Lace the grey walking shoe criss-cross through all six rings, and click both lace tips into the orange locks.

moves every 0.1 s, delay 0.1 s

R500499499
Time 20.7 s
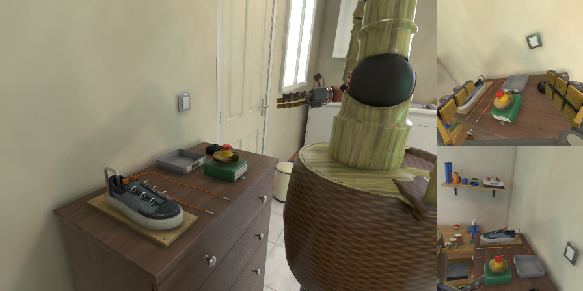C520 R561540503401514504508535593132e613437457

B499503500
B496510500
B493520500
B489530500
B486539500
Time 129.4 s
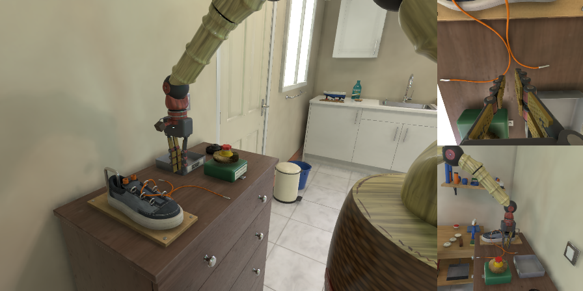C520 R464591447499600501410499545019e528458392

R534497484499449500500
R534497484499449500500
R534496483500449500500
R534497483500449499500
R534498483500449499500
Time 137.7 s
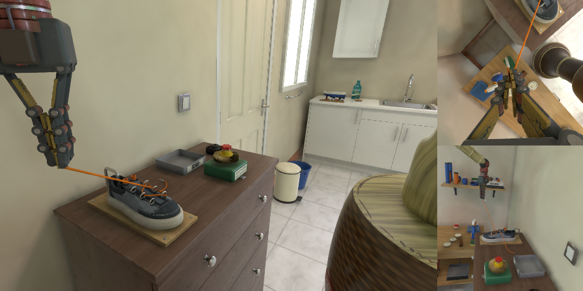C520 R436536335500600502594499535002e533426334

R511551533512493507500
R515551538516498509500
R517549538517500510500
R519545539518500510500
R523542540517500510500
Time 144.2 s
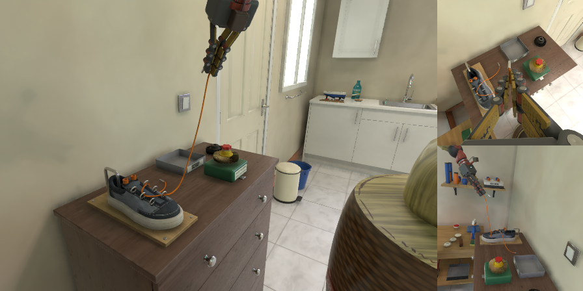C520 R493505410469576557588500548003e602412330

R512505441
R512506443
R512505445
R511504450
R508502468
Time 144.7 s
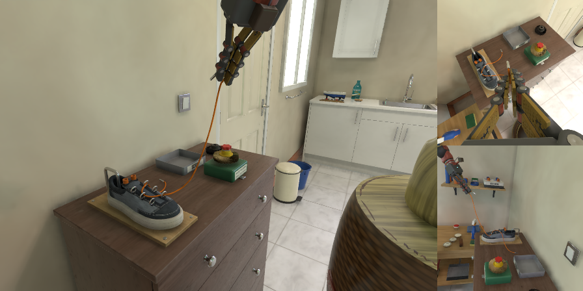C520 R500507381469576557588500547003e617415330

R504501487
hold
hold
hold
hold
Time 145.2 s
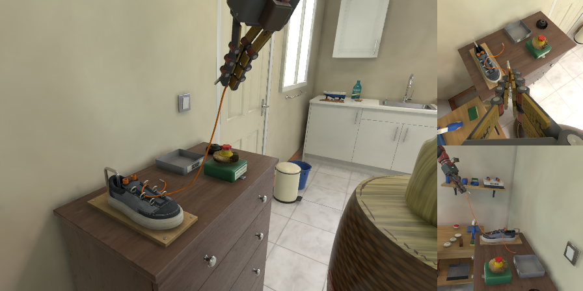C520 R502509373469577556588500548003e619415333

R502498500
hold
hold
hold
hold
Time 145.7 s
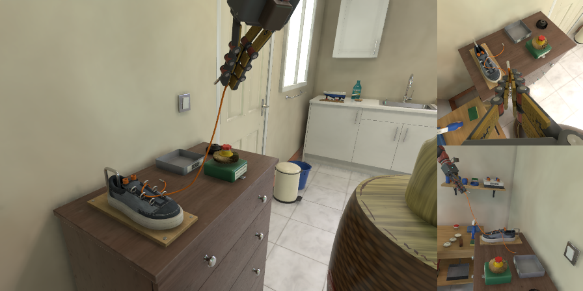C520 R502508373469577556588500547003e619415333

hold
hold
hold
hold
hold
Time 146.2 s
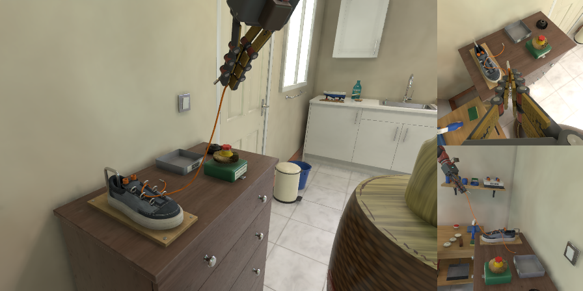C520 R502508373469577556588500547003e619415333

hold
hold
hold
hold
hold
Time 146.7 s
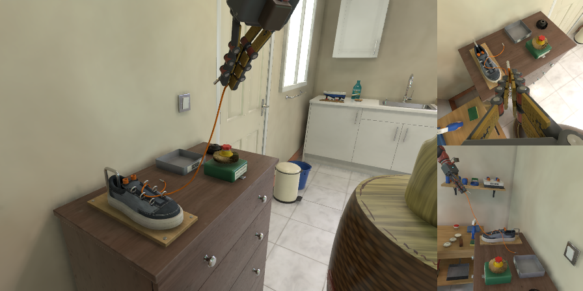C520 R502508373469577556588500548003e619415333

hold
hold
hold
hold
hold
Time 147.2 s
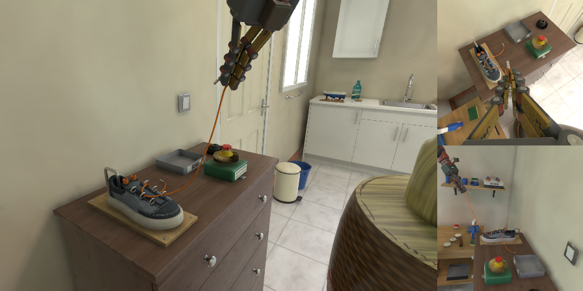C520 R502508373469577556588500548002e619415333

hold
hold
hold
R493492483
R483486465499500499500
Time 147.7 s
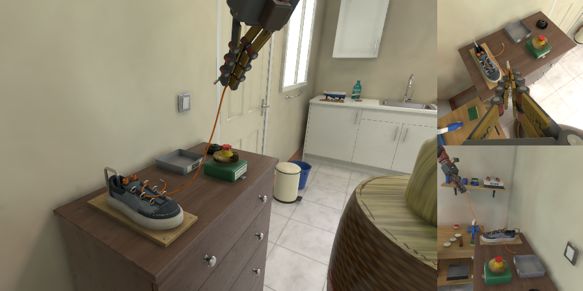C520 R502508373469577556588500548002e619415333

R475484452498500499500
R471489450
R467495451495499498500
R465502453493499496500
R463510457491500496500
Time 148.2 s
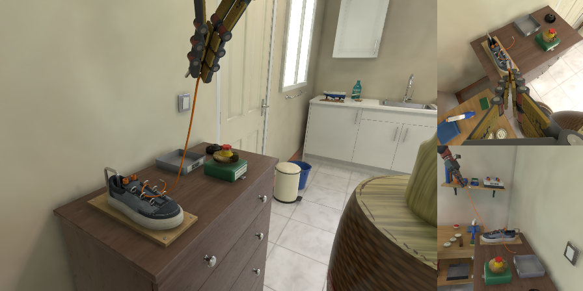C520 R490503351471579554588500547002e605412335

R462515460491500496500
R462517462491500496500
R462518462491499497500
R461521465491499497500
R460525469491499497500
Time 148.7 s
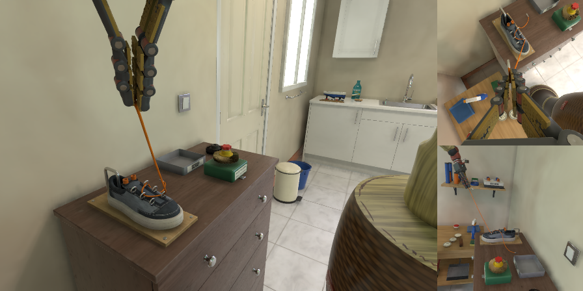C520 R470511330478588543588499547002e579412328

R458530476492500497500
R458535483494500498500
R461540493495500499500
R467544503
R478546519
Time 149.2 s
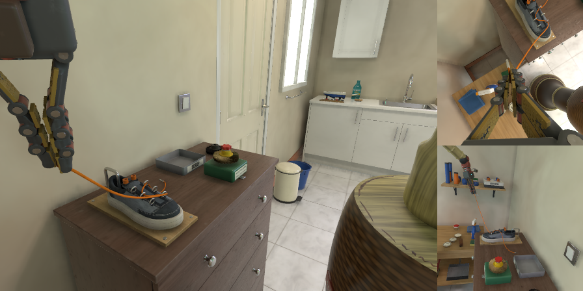C520 R447529318484593532588499547002e553420321

R488546532502499503500
R496545541504499504500
R500544544505500504500
R501543545506500503500
R502543545506500503500
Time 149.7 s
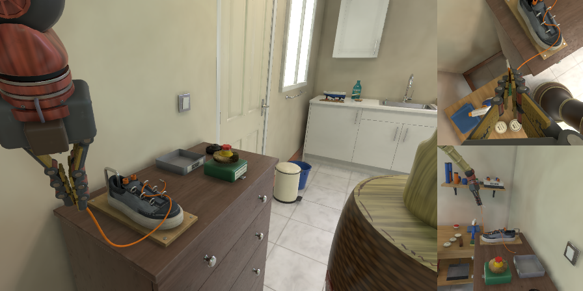C520 R441552335481591536588500547002e541429324

R505541547507500504500
R512539548507500505500
R521535548508499505500
R529531547508499505500
R537524540508500504500
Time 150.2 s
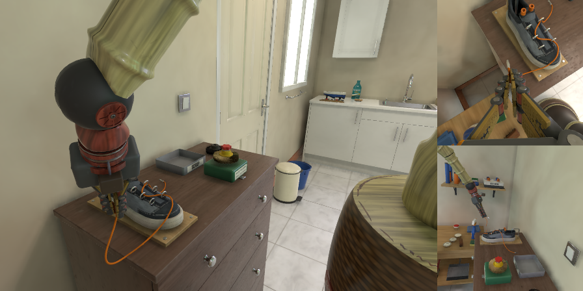C520 R446573358475585546588500548002e536438329

R542519532508500504500
R538514523508500504500
R530511517509500505500
R518509511511501505500
R509509507513501506500
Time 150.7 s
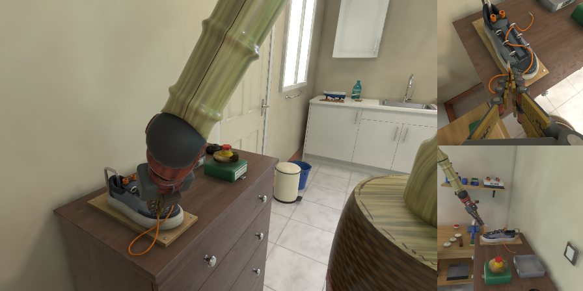C520 R462581371468575557588500548002e545443332

R503510505514500507500
R501509506514499508500
R502509507514499508500
R502508508514500508500
R502509507514500508500e481531492
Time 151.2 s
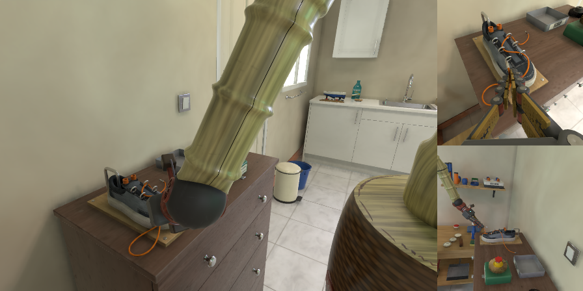C520 R463587374461556573588500548002e543456329

R500508507513500507500
R500505505509499505500e482519495
Re490508498
hold
hold
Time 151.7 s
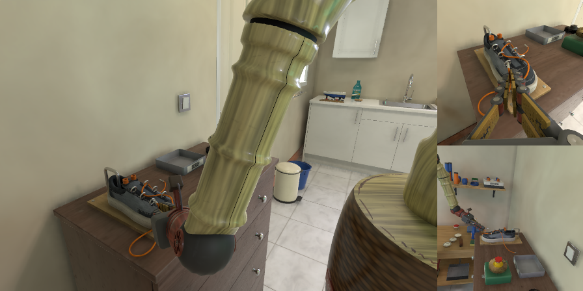C520 R462589376456540580588500548002e536466326

hold
hold
hold
hold
hold
